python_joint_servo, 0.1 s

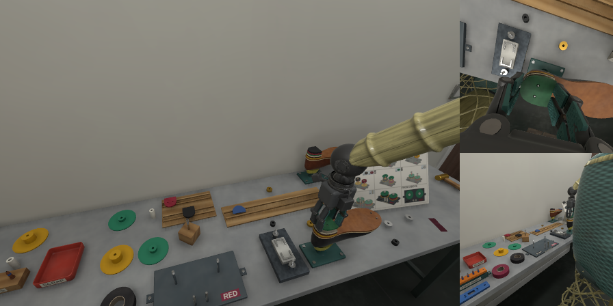R joints 150 35 10 126 -59 -42 27, 581 -316 192, 0 0 -100, 26 -97 -1, 57. Torso joints 688. Base. Camera 139 -2 736, 84 -1 -54, -2 -100 0
arm.servo_j([2.623, 0.618, 0.167, 2.198, -1.037, -0.732, 0.473])
arm.gripper.move(0.057)
torso.move(0.688)
base.move(0.000, 0.000, 0.000)

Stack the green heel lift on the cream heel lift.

arm.servo_j([2.614, 0.615, 0.166, 2.198, -1.041, -0.722, 0.475])
arm.gripper.move(0.049)
